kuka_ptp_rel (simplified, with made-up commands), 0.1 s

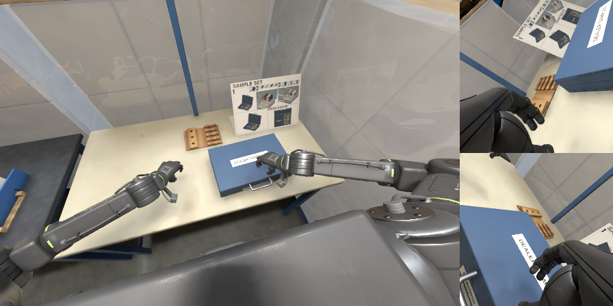R joints 24 75 -64 127 20 -37 47, 396 -240 966, 9 0 -100, 88 46 8, 36, tips 13 15 104, 20 64 105, 6 64 105, -9 33 55, -18 32 50. L joints 35 51 -72 121 6 -51 49, 459 119 973, 26 1 -96, -82 52 -22, 26, tips 13 -20 104, 20 -58 105, 5 -59 105, -8 -34 55, -18 -33 50. Torso joints 883. Base. Head -15 55. Camera 123 -18 1542, 55 -14 -82, -25 -97 0

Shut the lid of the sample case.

R: PTP_REL {A1 -3.08, A2 2.32, A3 1.76, A4 0.48, A5 -8.10, A6 2.18, A7 6.74}
R: GRIP(35.9)
L: PTP_REL {A1 0.01, A2 0.01, A3 0.00, A4 -0.04, A5 0.03, A6 0.05, A7 -0.01}
